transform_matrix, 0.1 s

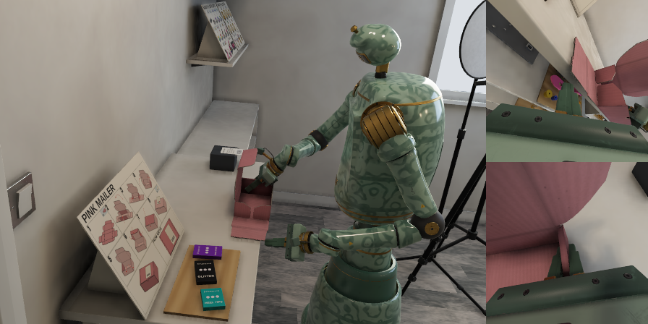R 475 -59 828, 69 4 -73, 9 -100 4, 9. L 352 242 781, 89 -28 -35, 6 -70 71, 0. Base. Camera 269 1468 1551, 14 -92 -37, -98 -18 7
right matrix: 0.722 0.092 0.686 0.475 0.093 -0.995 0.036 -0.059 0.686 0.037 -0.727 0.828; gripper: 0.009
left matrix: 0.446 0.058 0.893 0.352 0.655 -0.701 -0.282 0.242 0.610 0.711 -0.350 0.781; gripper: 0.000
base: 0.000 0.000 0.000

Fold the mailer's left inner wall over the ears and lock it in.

right matrix: 0.710 0.093 0.698 0.476 0.115 -0.993 0.016 -0.060 0.694 0.069 -0.716 0.825; gripper: 0.005
left matrix: 0.449 0.062 0.891 0.360 0.667 -0.687 -0.288 0.247 0.595 0.724 -0.350 0.801
